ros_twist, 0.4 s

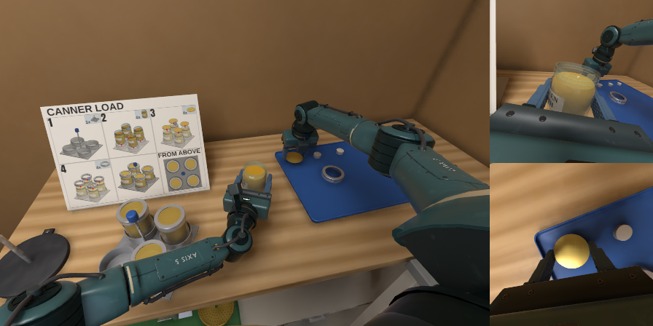R 600 -501 26, 22 -10 -97, -36 -93 1, 63. L 492 -273 112, 75 -66 -1, -66 -75 0, 67. Base. Head -27 40. Camera 105 -39 545, 68 -35 -65, -46 -89 0

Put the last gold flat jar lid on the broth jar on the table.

right_twist: {linear: {x: 0.002, y: -0.001, z: 0.021}, angular: {x: 0.00, y: 0.00, z: 0.02}}
right_gripper: {position: 0.057}
left_twist: {linear: {x: 0.000, y: 0.000, z: 0.000}, angular: {x: 0.00, y: 0.00, z: 0.00}}
left_gripper: {position: 0.057}
cmd_vel: {linear: {x: 0.000, y: 0.000}, angular: {z: 0.000}}
head: {pan: 0.00, tilt: 0.00}
